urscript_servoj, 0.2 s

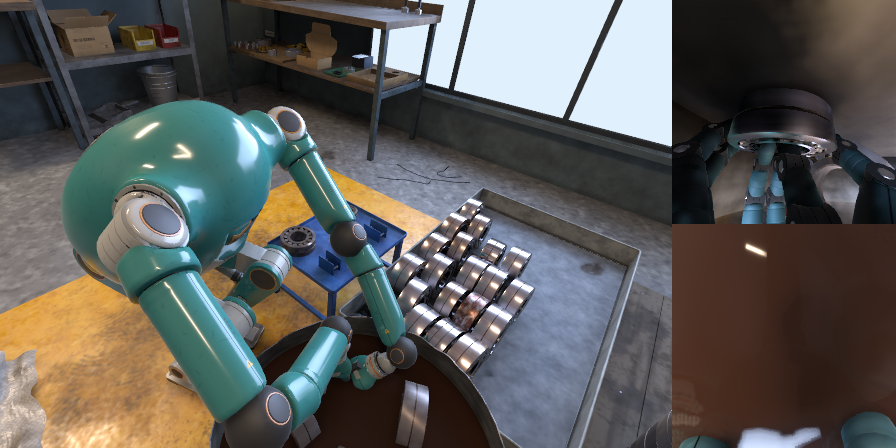R joints 97 47 -90 104 53 -67 -92, 442 -82 225, 0 1 -100, -100 -3 0, 3, tips 0 -11 146, 12 10 147, -12 10 147. L joints 100 5 -77 21 -72 82 -38, 437 -86 212, -65 -27 -71, 40 -92 -2, 91, tips 0 53 145, 12 -56 147, -12 -54 147. Torso joints 68. Base. Camera 575 -547 1114, -24 76 -60, 94 34 5
servoj([1.7003, 0.8253, -1.5769, 1.8209, 0.9283, -1.1765, -1.6036]) # right
rq_move(248) # right
set_thumb([0.000, -0.011, 0.146]) # right
set_index([0.012, 0.010, 0.147]) # right
set_middle([-0.012, 0.010, 0.147]) # right
servoj([1.7527, 0.0947, -1.3382, 0.3717, -1.2480, 1.4230, -0.6554]) # left
rq_move(70) # left
set_thumb([0.000, 0.053, 0.145]) # left
set_index([0.012, -0.056, 0.147]) # left
set_middle([-0.012, -0.054, 0.147]) # left
set_torso([0.068])
set_base([0.000, 0.000, 0.0000])

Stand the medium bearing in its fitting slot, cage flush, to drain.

servoj([1.6110, 0.8120, -1.4844, 1.8024, 0.8781, -1.2332, -1.1506]) # right
rq_move(204) # right
set_thumb([0.000, -0.021, 0.149]) # right
set_index([0.012, 0.017, 0.149]) # right
set_middle([-0.012, 0.027, 0.151]) # right
servoj([1.7589, 0.1000, -1.3356, 0.3730, -1.2435, 1.4301, -0.6576]) # left
rq_move(101) # left
set_thumb([0.000, 0.005, 0.134]) # left
set_index([0.012, -0.013, 0.141]) # left
set_middle([-0.012, -0.013, 0.141]) # left
set_base([0.000, 0.000, 0.0002])
